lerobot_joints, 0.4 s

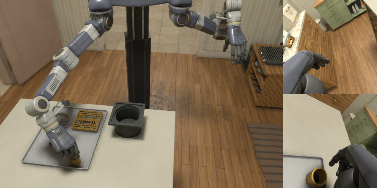R joints 34 76 -61 17 94 -69 -71, 673 -374 76, 0 1 -100, 72 69 0, 37, tips 15 11 124, 15 82 125, 6 44 74, -10 41 66, -21 39 60. L joints 93 68 -45 118 79 -102 10, 354 398 280, 0 0 -100, -100 0 0, 96, tips 15 12 123, 21 -106 124, 4 -106 125, -13 -107 122, -28 -104 102. Torso joints 617. Base. Camera 1313 -158 904, -76 9 -65, 13 99 -1
{"right_j1.pos": 33.7, "right_j2.pos": 75.6, "right_j3.pos": -61.0, "right_j4.pos": 17.0, "right_j5.pos": 93.6, "right_j6.pos": -69.2, "right_j7.pos": -70.9, "right_grip.pos": 38, "right_thumb_x.pos": 14.7, "right_thumb_y.pos": 11.3, "right_thumb_z.pos": 124.5, "right_index_x.pos": 15.1, "right_index_y.pos": 82.3, "right_index_z.pos": 125.3, "right_middle_x.pos": 5.8, "right_middle_y.pos": 43.5, "right_middle_z.pos": 73.8, "right_ring_x.pos": -9.8, "right_ring_y.pos": 40.6, "right_ring_z.pos": 66.2, "right_little_x.pos": -21.4, "right_little_y.pos": 39.0, "right_little_z.pos": 59.6, "left_j1.pos": 93.0, "left_j2.pos": 68.0, "left_j3.pos": -45.4, "left_j4.pos": 117.6, "left_j5.pos": 78.7, "left_j6.pos": -102.3, "left_j7.pos": 9.7, "left_grip.pos": 100, "left_thumb_x.pos": 15.1, "left_thumb_y.pos": 12.0, "left_thumb_z.pos": 123.1, "left_index_x.pos": 21.1, "left_index_y.pos": -105.7, "left_index_z.pos": 124.2, "left_middle_x.pos": 4.0, "left_middle_y.pos": -106.2, "left_middle_z.pos": 125.3, "left_ring_x.pos": -12.5, "left_ring_y.pos": -106.9, "left_ring_z.pos": 121.5, "left_little_x.pos": -28.1, "left_little_y.pos": -104.4, "left_little_z.pos": 102.2, "t1.pos": 617.4, "forward.pos": 0.0, "left.pos": 0.0, "turn_left.pos": 0.0}

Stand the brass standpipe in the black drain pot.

{"right_j1.pos": 31.6, "right_j2.pos": 73.3, "right_j3.pos": -60.0, "right_j4.pos": 14.2, "right_j5.pos": 93.2, "right_j6.pos": -66.6, "right_j7.pos": -73.4, "right_grip.pos": 38, "right_thumb_x.pos": 14.7, "right_thumb_y.pos": 11.7, "right_thumb_z.pos": 124.3, "right_index_x.pos": 15.6, "right_index_y.pos": 82.2, "right_index_z.pos": 125.6, "right_middle_x.pos": 5.8, "right_middle_y.pos": 43.5, "right_middle_z.pos": 73.7, "right_ring_x.pos": -9.9, "right_ring_y.pos": 40.9, "right_ring_z.pos": 66.2, "right_little_x.pos": -21.1, "right_little_y.pos": 38.9, "right_little_z.pos": 58.9, "left_j1.pos": 93.0, "left_j2.pos": 68.0, "left_j3.pos": -45.4, "left_j4.pos": 117.6, "left_j5.pos": 78.8, "left_j6.pos": -102.3, "left_j7.pos": 9.7, "left_grip.pos": 100, "left_thumb_x.pos": 15.1, "left_thumb_y.pos": 12.0, "left_thumb_z.pos": 123.1, "left_index_x.pos": 21.1, "left_index_y.pos": -105.7, "left_index_z.pos": 124.2, "left_middle_x.pos": 4.0, "left_middle_y.pos": -106.2, "left_middle_z.pos": 125.3, "left_ring_x.pos": -12.5, "left_ring_y.pos": -106.9, "left_ring_z.pos": 121.5, "left_little_x.pos": -28.1, "left_little_y.pos": -104.4, "left_little_z.pos": 102.2, "t1.pos": 617.5, "forward.pos": -0.2, "left.pos": -0.2, "turn_left.pos": 0.0}
